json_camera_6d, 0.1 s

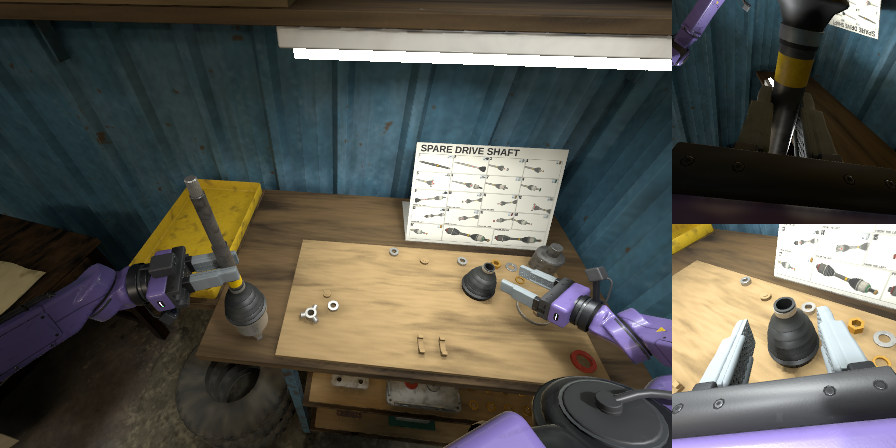R 417 128 694, -53 -33 78, 83 -40 39, 62. L -184 74 524, 97 -18 17, -25 -69 68, 25. Base. Head -23 45. Camera 712, 0 -71 -71
{"right": {"position": [0.417, 0.128, 0.694], "rotation": [-0.177, -0.856, -0.485, 0.830, -0.395, 0.394], "gripper": 0.062}, "left": {"position": [-0.184, 0.074, 0.524], "rotation": [0.004, 0.697, 0.717, -0.250, -0.694, 0.676], "gripper": 0.025}, "base": [0.000, 0.000, 0.000], "head": [-0.409, 0.785]}

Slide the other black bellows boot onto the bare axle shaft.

{"right": {"position": [0.401, 0.116, 0.716], "rotation": [-0.178, -0.856, -0.485, 0.830, -0.396, 0.393], "gripper": 0.062}, "left": {"position": [-0.184, 0.074, 0.525], "rotation": [0.005, 0.700, 0.714, -0.249, -0.690, 0.679], "gripper": 0.015}, "base": [0.000, 0.000, 0.000], "head": [-0.407, 0.785]}
